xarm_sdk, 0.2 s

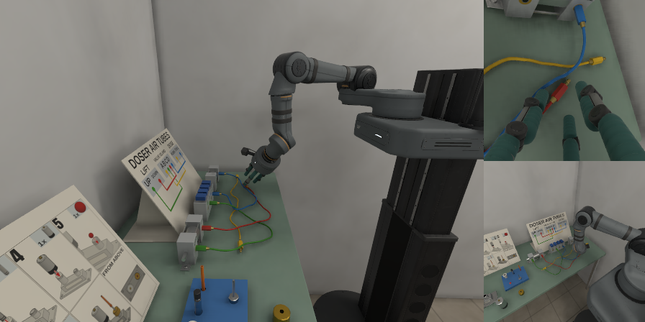R 526 -176 50, 36 -57 -74, 41 -61 67, 43. Base. Camera 540 780 477, 2 -94 -34, -100 -2 1
arm.set_servo_cartesian([526.1, -176.2, 49.6, 137.7, 0.6, 33.4])
arm.set_gripper_position(283)
base.move(0.0, 0.0, 0.0)

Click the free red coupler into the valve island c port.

arm.set_servo_cartesian([530.1, -179.3, 34.6, 137.7, 0.6, 32.9])
arm.set_gripper_position(137)
